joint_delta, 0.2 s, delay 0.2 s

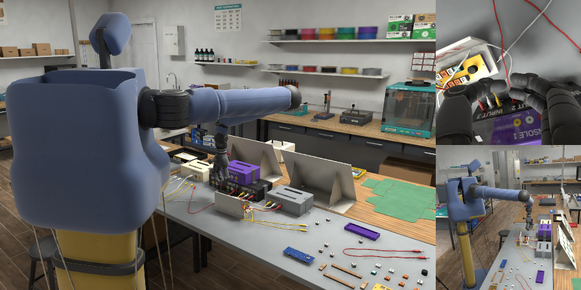R joints 90 49 -113 111 -68 -9 111, 665 -300 117, 1 0 -100, 77 63 1, 4, tips 0 -14 158, 15 12 160, -15 12 160. Torso joints 908. Base. Camera -1071 -642 890, 93 19 -30, 20 -98 -1

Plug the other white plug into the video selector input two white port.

R464473514540492458915496t500506500i500495500m500495500 T496 B500500500
